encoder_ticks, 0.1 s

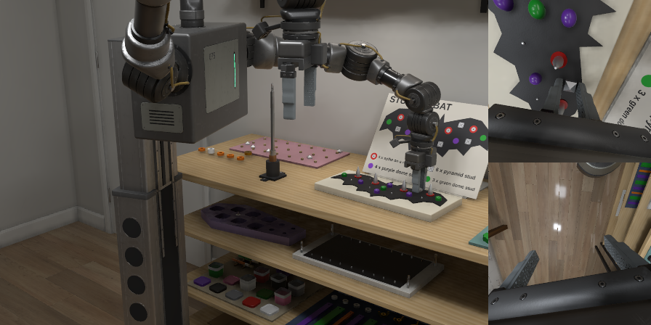R joints -27 142 34 98 -77 44 131, 477 -416 450, 0 0 -100, 0 100 0, 110. L joints 84 33 -112 59 -65 8 96, 612 385 42, 0 0 -100, 39 92 0, 24. Torso joints 782. Base. Camera 804 -1465 679, -37 88 -29, 92 38 -2
1744,3665,2432,3160,1173,2544,3536,110,2999,2421,779,2720,1304,2137,3144,24,782,0,0,2048

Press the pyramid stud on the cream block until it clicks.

1744,3665,2432,3160,1173,2544,3536,110,3010,2426,783,2732,1292,2136,3148,24,782,0,0,2048
